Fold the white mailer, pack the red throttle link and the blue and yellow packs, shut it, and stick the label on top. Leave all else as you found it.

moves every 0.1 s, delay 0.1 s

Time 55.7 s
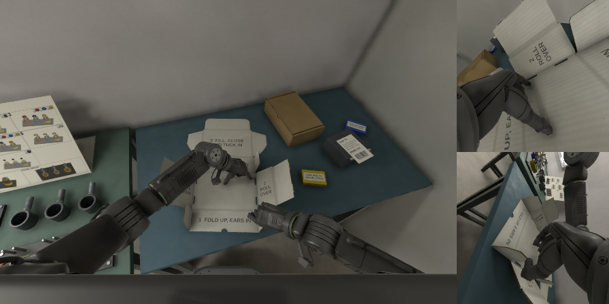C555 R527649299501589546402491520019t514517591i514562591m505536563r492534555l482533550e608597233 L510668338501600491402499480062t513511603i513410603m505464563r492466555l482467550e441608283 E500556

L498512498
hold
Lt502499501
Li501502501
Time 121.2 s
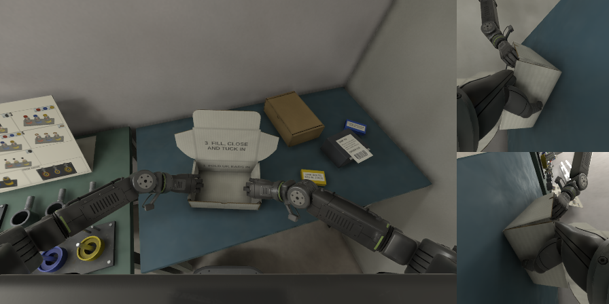C555 R524665327489587549401488498021t512519605i517551605m503554604r490550603l476551592e599602258 L469665331520587545402513518009t516471603i518449604m503449603r490445602l476444592e396598266 E500556

hold
Rt501504499 Lt501497499
Lt501497499
Lt501499499i500498500m500498500r500497500l500498500
Ri500502500m500501500r500502500l500502500 L500512501t499510501i500491501m500491501r500492500l500492500
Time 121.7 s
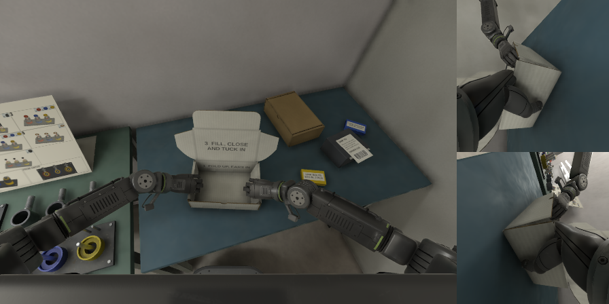C555 R524665327489587549401488498023t512518604i517553605m503555605r490550603l476551592e599603259 L469665331520587544402513518008t516470603i518449604m503449603r490445602l476444592e396598266 E500556

Rt500503500i500504500m500503500r500507500l500507500 L501509500t498513501i500490501m500491501
Rt500499500i500509500m500507500r500509500l500510500 L501504501t497512501i500492501m500493501
R500503501t500498500m500507500r500508500l501509500 L501498501t498506501m500496501
R501499501r500507500l501507500 L501490501
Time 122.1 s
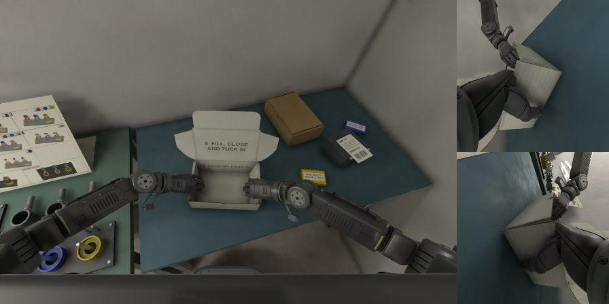C555 R524665326489587549401488498028t512517605i518557605m503558605r490556603l476557592e599602258 L469664331520587545403513518029t514482604i518440605m503440604r490437603l476436592e396597266 E500556

R502494500 L502481500
R502486500 L502471499501499500500t499500500i500499500l501500500
R503479499 L502464498497499500500
R503471498499500501500t500501500 L501458496490498501500
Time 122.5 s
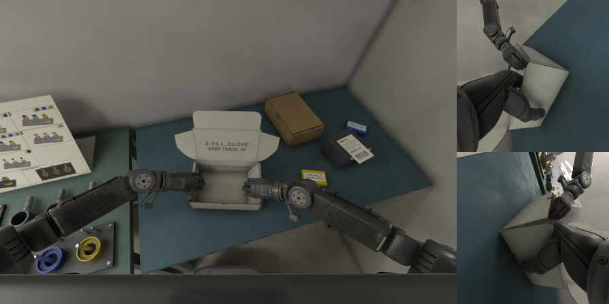C555 R524663326489586549401488498035t512515605i518563605m503563605r490562603l477564592e600602256 L470658330519586547402512518033t513484605i518438605m503438605r490437603l477436592e394595264 E500556

R503465499496499501500t501502500 L500456495485498502500
R504458500489498500500 L500468496487498501500
R505457501485498500500
R503468500487498500500t500502500
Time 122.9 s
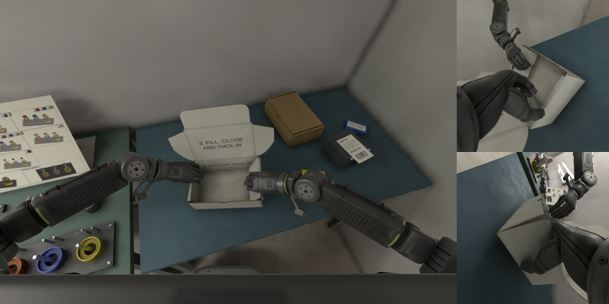C555 R525651326488589544401487498035t513515605i518563605m503563605r490563603l477564592e604597258 L470644328517592535402512514033t513484604i518438605m503438605r490437603l477436592e390588268 E500556

Rt500503500
R500495499i500498501 L500500498
hold
Rt500502499i500498500
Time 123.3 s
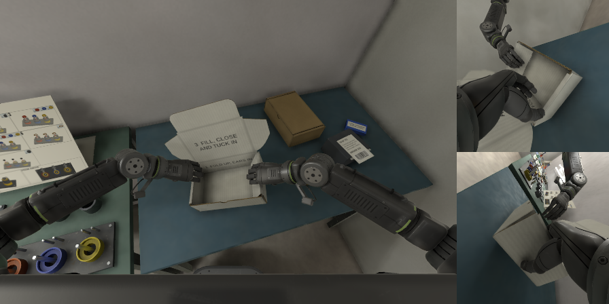C555 R526643325487593534401487498035t513516605i518563606m503563605r490563603l477564592e606594261 L470643328517593533402513514033t513484604i518438605m503438605r490437603l477436592e390588268 E500556

hold
Ri500498499
R500500498
R500499497
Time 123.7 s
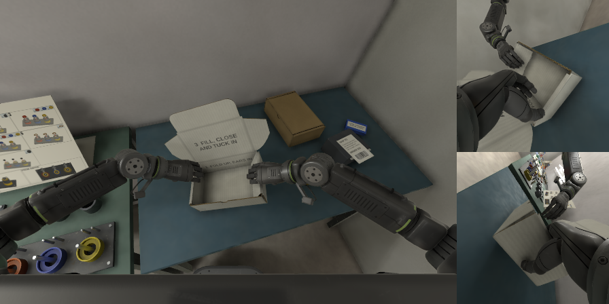C555 R526643326487593534401487498034t513516604i518562606m503563605r490563603l477564592e606594261 L470643328517593533402513514033t513484604i518438605m503438605r490437603l477436592e390588268 E500556

hold
hold
Rt499502500
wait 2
R504510498500498500500 L523496497497496502500
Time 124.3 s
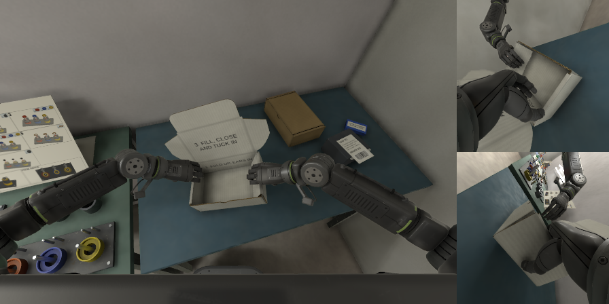C555 R526643325487593534401487498033t512517604i518562605m503563605r490563603l477564592e606594261 L470644328517593533402513514033t513484604i518438605m503438605r490437603l477436592e390588268 E500556

R507520497500497500500 L545494494494492504500t500503500i500497500m500497500r500497500l500497500
R509528497t500501500 L558492493492489505500
R510530498 L556494493492489505500l500497500
R508529498 L548495494494490504500t500503500i500497500m500497500r500497500l500497500
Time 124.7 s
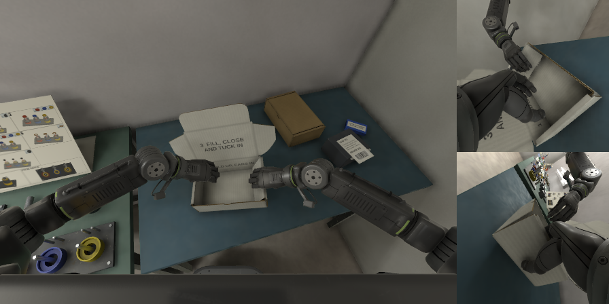C555 R528650325486593533401487495033t512517604i518562605m503563605r490563603l477564592e606595261 L484642326510596527400509504038t512486604i518435605m503435605r490435603l477433592e396593273 E500556

R506527499 L539496494495492503500t500503500
R504524499499500499500 L526498496497494502500
R502521499498500498500 L516502497498497501500
R501516499 L507513498
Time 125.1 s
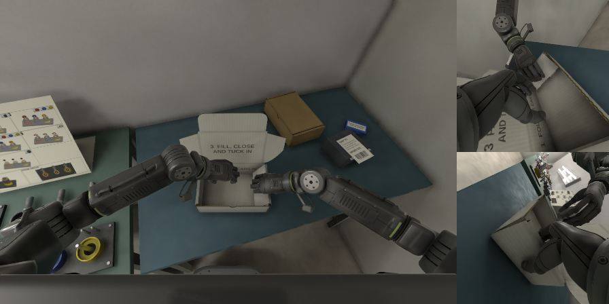C555 R530660325486594533401487495033t512516604i518562605m503563605r490563603l477564592e604597260 L497641324503598522400505494043t512489604i518433605m503433605r490432602l477431592e408600278 E500556

R500511499t501501500 L502525498
R500506499 L500537499
R500503499t500499500 L499543499
L499542499
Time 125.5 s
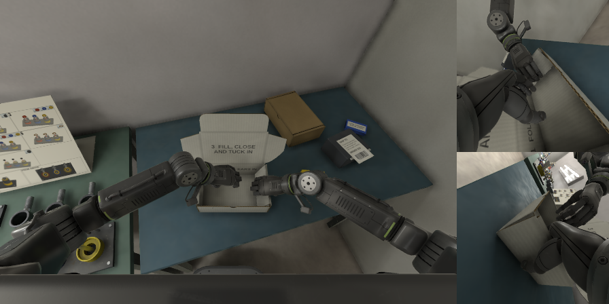C555 R531664324487594532401488495033t513517604i518562605m503563605r490563603l477564592e602599260 L498651324503598521400505493044t512489604i518433605m503433605r490432602l477431592e411602277 E500556

L500536498
Ri501500500 L500529499
Ri500501500 L500522499
L499518499
